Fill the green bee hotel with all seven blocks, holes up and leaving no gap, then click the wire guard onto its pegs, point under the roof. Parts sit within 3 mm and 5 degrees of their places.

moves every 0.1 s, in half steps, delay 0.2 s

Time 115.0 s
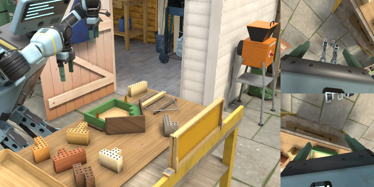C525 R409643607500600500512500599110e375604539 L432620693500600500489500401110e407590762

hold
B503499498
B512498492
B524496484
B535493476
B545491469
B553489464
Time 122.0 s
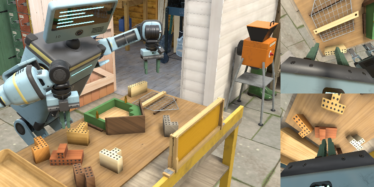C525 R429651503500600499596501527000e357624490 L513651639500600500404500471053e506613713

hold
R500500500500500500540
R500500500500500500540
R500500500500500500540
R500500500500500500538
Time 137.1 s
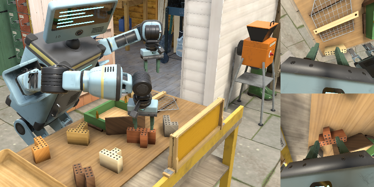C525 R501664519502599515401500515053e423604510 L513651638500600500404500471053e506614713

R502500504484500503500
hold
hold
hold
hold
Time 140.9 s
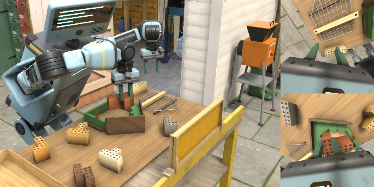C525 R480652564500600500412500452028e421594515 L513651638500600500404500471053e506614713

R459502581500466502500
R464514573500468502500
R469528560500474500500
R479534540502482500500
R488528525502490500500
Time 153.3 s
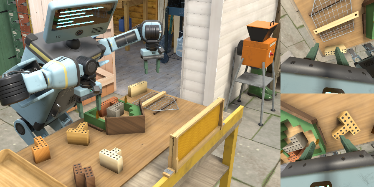C525 R442662546500600501430501429083e386610492 L513651639500600500404500471053e506614713

R427500414498510500500
R427500414498508502500
R427500414500508502500
R426500416500508500500
R426498418498508500500
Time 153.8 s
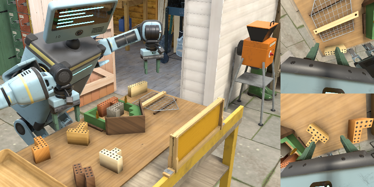C525 R422663522500600500424500435083e354626491 L513651639500600500404500471053e506614713

R432500426498508502500e429534532
R448508444498506502500e448518526
R469514463498504502500e468510520
R485510483
hold
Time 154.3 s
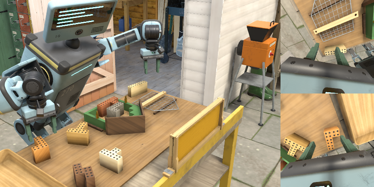C525 R403664502500600500419500441083e331638500 L513651638500600500404500471053e506614713

R500500498500500500500
hold
hold
hold
R500510500
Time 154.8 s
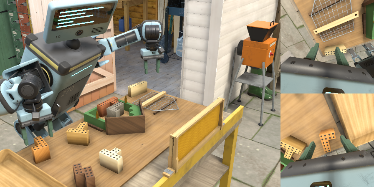C525 R402665500500600500419500441083e330638501 L513651638500600500404500471053e506614713

R500520498
R500536496
R500544496502500500488
R500540500
R500526500
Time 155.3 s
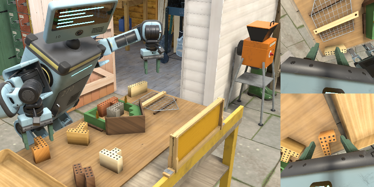C525 R402672500499600501419500441082e328639502 L513651638500600500404500471053e506614713

R500512500
hold
hold
R500500500500500500476
hold
hold
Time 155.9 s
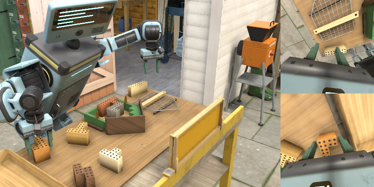C525 R402675500500600501419500441071e327639503 L513651638500600500404500471053e506614713

hold
hold
hold
R500484500
R504464504
R517440517
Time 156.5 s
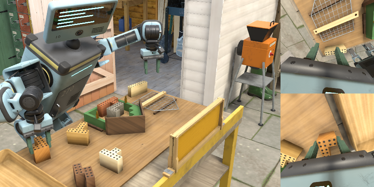C525 R402675500500600501419500441058e327639503 L513651638500600500404500471053e506614713

R530422530500498500500
R541420543500496500500
R550430554500494500500
R559450565500494500500
R566470574500494500500e590454473
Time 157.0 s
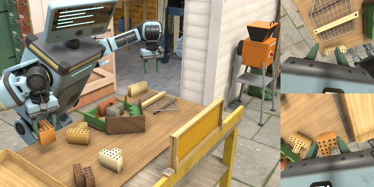C525 R410655509500600500421500439058e341632495 L513651638500600500404500471053e506614713

R572486576500492500500e594448479
R572494576500492500500
R572500578502494500500
R572502576502494500500
R572502576500492498500
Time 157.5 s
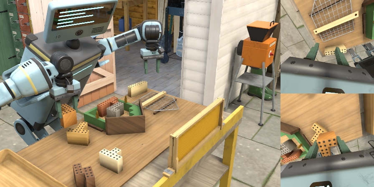C525 R429651530499600500425500434058e368619490 L513651638500600500404500471053e506614713

R572500576500492498500e607462519
R574500578500492498500e606462527
R574500578500492500500e606468533
R574500576502492500500e605474542
R572500576502494498500
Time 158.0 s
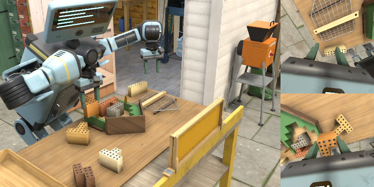C525 R447651549500600500429500429058e392611493 L513651638500600500404500471053e506614713

R572500578500494498500
R572498578500492500500
R572498576500492500500
R569500572500494498500
R559500563500494498500
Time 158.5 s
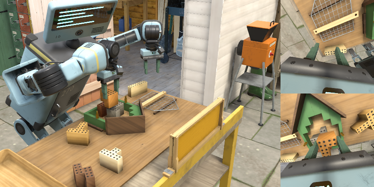C525 R467651570499600500434499425058e419605507 L513651639500600500404500471053e506614713

R548498550e544492550
R533498533502496500500e527490536
R519500520e515496519
R507500509
R502500502500500498500
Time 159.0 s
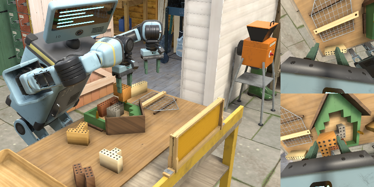C525 R480651584499600500438500422058e434603522 L513651639500600500404500471053e506614713

hold
hold
hold
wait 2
R502512500
R504524498
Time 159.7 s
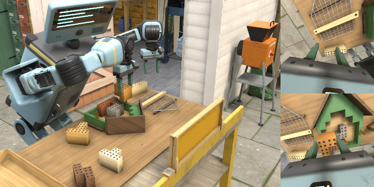C525 R481651584500600500438500422058e434603522 L513651638500600500404500471053e506614713

R504526498502500502500
R502522500
R500520500
R500520500
R498520500
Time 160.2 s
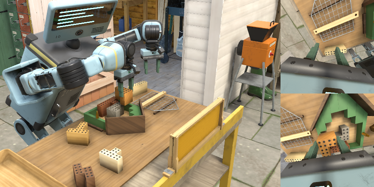C525 R481657584499600501438500422058e435606522 L513651638500600500404500471053e506614713

R494520500
R496516500
R498510500
R500508500
R500508500
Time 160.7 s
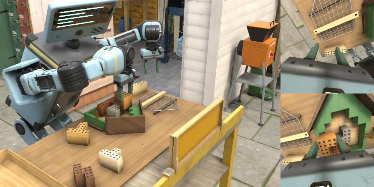C525 R481662584499600501438500422058e436609521 L513651638500600500404500471053e506614713

R500506500
hold
hold
hold
R500518502
R500536504
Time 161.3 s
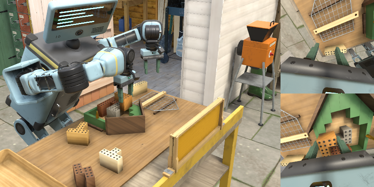C525 R481664584499600501438500422058e436610520 L513651638500600500404500471053e506614713

R500540502
R500534500
R500522500
R500512500500500500510
R500504500500500500508
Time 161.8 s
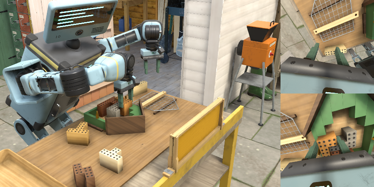C525 R481672584499600501438500422058e437614520 L513651638500600500404500471053e506614713

hold
hold
R500500500
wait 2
R500484500
R500468498
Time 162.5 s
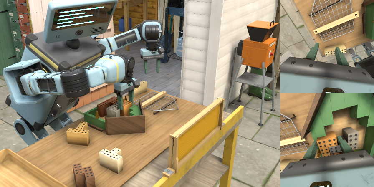C525 R481673584499600501438500422066e437615520 L513651638500600500404500471053e506614713

R499454492
R498454478500500500517
R496470452
R494490425
R491498407500498500500
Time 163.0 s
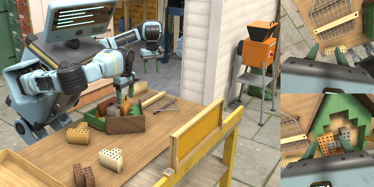C525 R480664581500600501438500422080e435611519 L513651639500600500404500471053e506614713

R492500399e440508445
R490500395e438508449
R490500395e439508455
R492500395
R492500397498498500500
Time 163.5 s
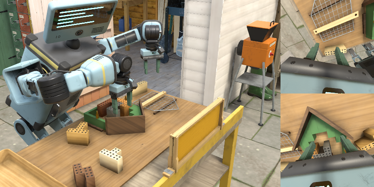C525 R478663551500600501438500421083e418613503 L513651639500600500404500471053e506614713

R490500395
R490500395
R492500395500498500500
R492500395
R492500395
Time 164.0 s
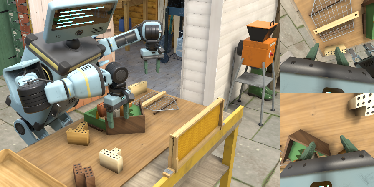C525 R475663523500600501440500420083e404618495 L513651638500600500404500471053e506614713

R492500397e467502489
R492500401
R493500409498498500500
R495506431
R497510458
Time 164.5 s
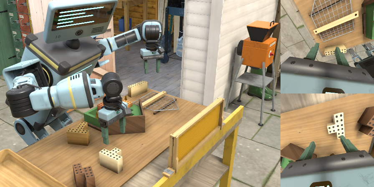C525 R473663498499600501440500420083e397619492 L513651639500600500404500471053e506614713

R499508482
hold
R500500500
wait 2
R500508500
R500520498
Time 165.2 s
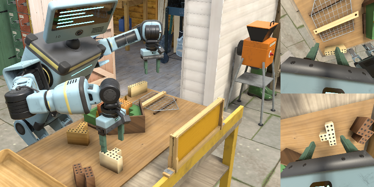C525 R472665490499600500441500419083e396621492 L513651638500600500404500471053e506614713

R498538498
R498548498500500500488
R500542498
R500528500
R500514502
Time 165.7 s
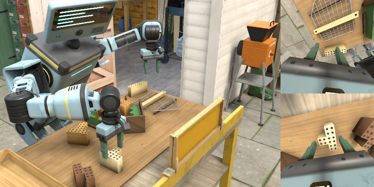C525 R472674489499600500441499420071e395624491 L513651638500600500404500471053e506614713

R500504500
hold
R500500500500500500476
hold
hold
hold
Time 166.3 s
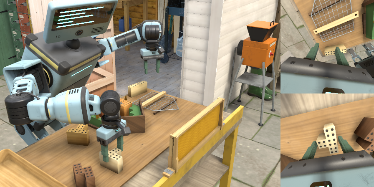C525 R472676490499600500441499419059e395625491 L513651638500600500404500471053e506614713

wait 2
R500482500
R502460506
R504434522
R505416543e509458511
R507416563500502500500e513458511 Le498496500
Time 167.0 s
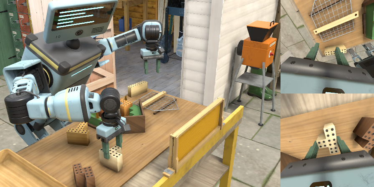C525 R472672490500600500441500420058e395624491 L513651638500600500404500471053e506614713

R508428579e521466514
R511454593e525474514
R512478603e527482514
R512490607e533484517
R512496607500502500500e537486519
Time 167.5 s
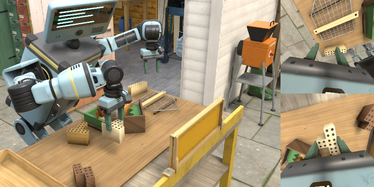C525 R474653508500600500440500420058e400615494 L513651638500600500404500471053e506613713

R511500609e544486524
R513500609502502500500e548486528
R513500609e550484532
R511500609e553482538
R512500607500502500500
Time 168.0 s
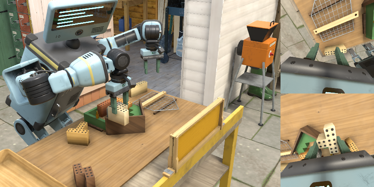C525 R478652537500600500439500421058e411610500 L513651638500600500404500471053e506614713

R512502603
R511502591
R508506575
R506516549
R504522528
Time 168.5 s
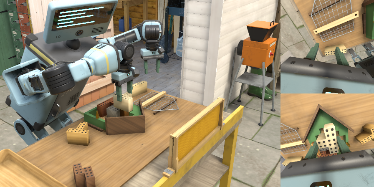C525 R481652568500600500438500422058e428606514 L513651639500600500404500471053e506614713

R501516512
R500506504
R500500500
hold
hold
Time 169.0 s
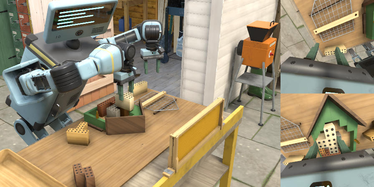C525 R482656573500600500438500422058e431607516 L513651638500600500404500471053e506614713

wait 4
R500504498
R502510498
R502512498
R500508500
R500508500
R500510500
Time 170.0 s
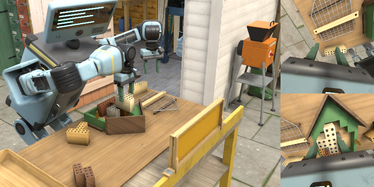C525 R482658573500600500438500422058e431608516 L513651638500600500404500471053e506614713

hold
hold
hold
R498508502
R496518502
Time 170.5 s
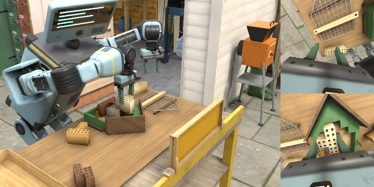C525 R482659573500600500438500422058e431609515 L513651638500600500404500471053e506614713

R498518500
R500510500
R500508500
R500510500
R500506500
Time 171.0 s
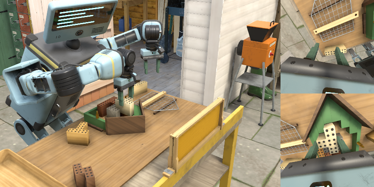C525 R482663573500600500438500422058e431610515 L513651638500600500404500471053e506614713

hold
hold
R500518502
R502536502e504508500
R502540500e506514500
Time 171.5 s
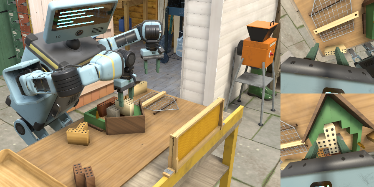C525 R482665573500600500438500422058e431612515 L513651639500600500404500471053e506614713

R502534500e504516498
R500524500
R500512500500500500510
R500504500500500500508
hold
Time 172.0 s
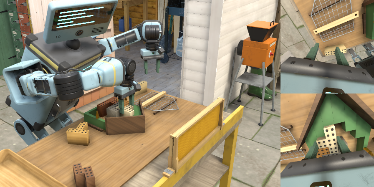C525 R482673573500600500438500422061e432615514 L513651638500600500404500471053e506614713

hold
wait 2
R500482500 L498500502500504500500
R498462498 L494500504500512500500
R495434492500498500500 L489500509500522500500
R490416479498494500517 L487500511500528500500
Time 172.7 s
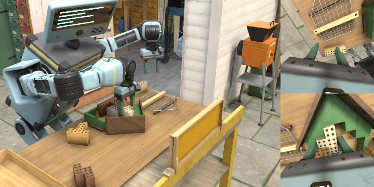C525 R482671573500600500438500422066e432613514 L512651639500600500404500473053e506614713

R477420456500486500500 L485500513500532500500
R463438433500480500500 L483500515500536500500
R455466414500474500500 L481500513500536500500e493498515
R451488406500472502500 L481498513500536500500
R451500404500472502500e420520445 L483498513500536500500
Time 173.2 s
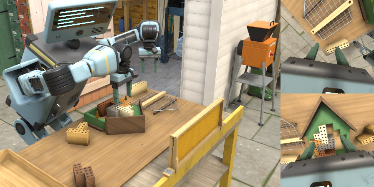C525 R477653564500600500446500416083e423607509 L509651642500600500400500498053e505615716

R451502404500472500500e416520451 L483500515500536500500
R451500404500470500500e415522457 L483500515500536500500
R451500404498470500500e420524466 L483500515502534500500
R451500404498470500500e420524472 L483500513502534500500
R451500404500472502500e420526476 L483502513500536500500
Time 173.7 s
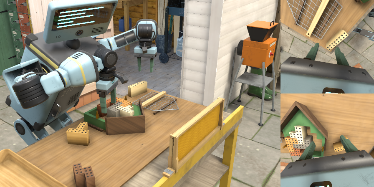C525 R464652538500600500470500405083e401613495 L504651645500600500405500532053e504616720

R450498404500472502500e423524482 L483510515500536500500
R451500406500470500500e429520488 L483524515500536502500
R451500404500470500500 L483542513500534502500
R451500404498470500500 L485554511500530500500
R451500404498470500500 L489548509500524500500
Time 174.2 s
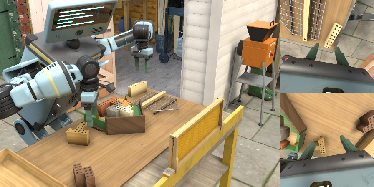C525 R449652509500600500500500400083e376621489 L499655649500600500423500564053e502620724

R451500406500472500500 L492534505500516500500
R453500408500472500500 L496516504
R459500414498474502500
R469500437498480502500 L502500500500500500500
R481500462500488500500
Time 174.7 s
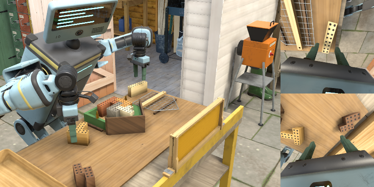C525 R436652484500600500526500403083e363626489 L497664651500600500434500575053e502624726

R491500481500494500500
hold
hold
hold
hold
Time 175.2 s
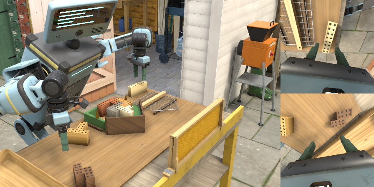C525 R432652476500600500534500406083e362626489 L497664651500600500434500575053e502624726

L498510500
L496522500
L496538500
L498546500500500500488
L498540500
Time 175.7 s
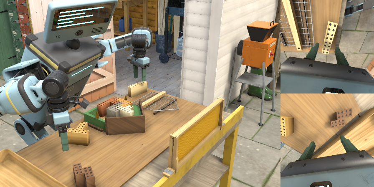C525 R432652476500600500534500406083e362626489 L496667651500600500434500575053e502626727

L500528500
L500514500
hold
hold
L500500500500500500476
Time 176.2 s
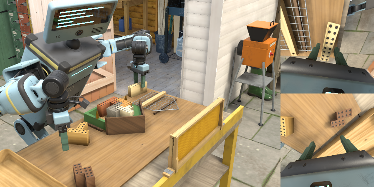C525 R432652476500600500534500406083e362626489 L496675651500600500434500575041e502628727

hold
hold
hold
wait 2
L500482500
Re500502500 L500460498e500476496
